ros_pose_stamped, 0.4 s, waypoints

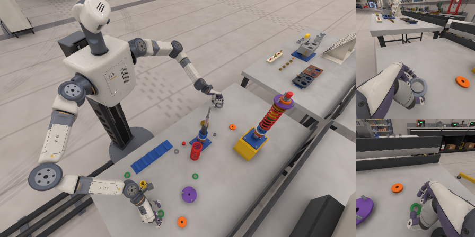R 609 -383 32, 44 37 -82, 64 -77 0, 27, tips 16 18 106, 16 76 108, 6 44 74, -10 40 66, -21 39 59. L 600 451 48, 55 -33 -77, -52 -85 0, 36, tips 15 -12 124, 15 -81 125, 7 -44 65, -10 -41 58, -22 -41 52. Base. Camera 721 -455 987, -28 54 -80, 87 49 3
right_pose: {position: {x: 0.6092, y: -0.3827, z: 0.0322}, orientation: {x: -0.896, y: -0.326, z: -0.284, w: 0.105}}
right_gripper: {position: 0.0267}
right_thumb: {thumb_x: 0.0161, thumb_y: 0.0181, thumb_z: 0.1065}
right_index: {index_x: 0.0162, index_y: 0.0756, index_z: 0.1077}
right_middle: {middle_x: 0.0060, middle_y: 0.0440, middle_z: 0.0742}
right_ring: {ring_x: -0.0098, ring_y: 0.0404, ring_z: 0.0661}
right_little: {little_x: -0.0211, little_y: 0.0386, little_z: 0.0592}
left_pose: {position: {x: 0.5997, y: 0.4509, z: 0.0480}, orientation: {x: 0.905, y: -0.254, z: 0.328, w: 0.092}}
left_gripper: {position: 0.0357}
left_thumb: {thumb_x: 0.0147, thumb_y: -0.0119, thumb_z: 0.1240}
left_index: {index_x: 0.0153, index_y: -0.0814, index_z: 0.1252}
left_middle: {middle_x: 0.0065, middle_y: -0.0439, middle_z: 0.0648}
left_ring: {ring_x: -0.0096, ring_y: -0.0408, ring_z: 0.0582}
left_little: {little_x: -0.0217, little_y: -0.0408, little_z: 0.0525}
base: {forward: 0.0000, left: 0.0000, turn_left: 0.000}

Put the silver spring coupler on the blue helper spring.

right_pose: {position: {x: 0.6091, y: -0.3828, z: 0.0325}, orientation: {x: -0.896, y: -0.326, z: -0.284, w: 0.105}}
right_thumb: {thumb_x: 0.0161, thumb_y: 0.0181, thumb_z: 0.1064}
right_index: {index_x: 0.0162, index_y: 0.0759, index_z: 0.1078}
right_middle: {middle_x: 0.0060, middle_y: 0.0440, middle_z: 0.0743}
right_little: {little_x: -0.0207, little_y: 0.0386, little_z: 0.0594}
left_pose: {position: {x: 0.6023, y: 0.3855, z: 0.1380}, orientation: {x: 0.884, y: -0.319, z: 0.321, w: 0.114}}
left_gripper: {position: 0.0214}
left_thumb: {thumb_x: 0.0151, thumb_y: -0.0189, thumb_z: 0.1234}
left_index: {index_x: 0.0150, index_y: -0.0755, index_z: 0.1256}
left_middle: {middle_x: 0.0065, middle_y: -0.0449, middle_z: 0.0641}
left_ring: {ring_x: -0.0106, ring_y: -0.0417, ring_z: 0.0573}
left_little: {little_x: -0.0214, little_y: -0.0408, little_z: 0.0523}
